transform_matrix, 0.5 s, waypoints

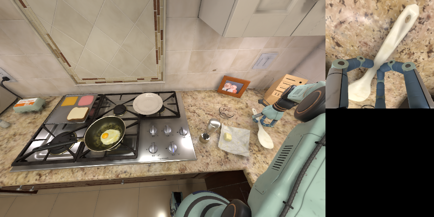R 489 -389 24, 0 1 -100, -14 -99 -1, 10, tips 0 -23 132, 5 6 132, -6 6 133. Base. Head 5 50. Camera 47 216 635, 64 6 -77, 9 -100 0
matrix: 0.990 -0.139 -0.002 0.489 -0.139 -0.990 0.006 -0.389 -0.003 -0.006 -1.000 0.024; gripper: 0.010; thumb: 0.000 -0.023 0.132; index: 0.005 0.006 0.132; middle: -0.006 0.006 0.133
base: 0.000 0.000 0.000
head: 0.086 0.874

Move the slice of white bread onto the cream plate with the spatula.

matrix: 0.990 -0.139 -0.003 0.480 -0.139 -0.990 0.007 -0.377 -0.004 -0.006 -1.000 0.112; gripper: 0.009; thumb: 0.000 -0.003 0.120; index: -0.016 -0.009 0.110; middle: 0.015 -0.009 0.110
head: 0.083 0.873
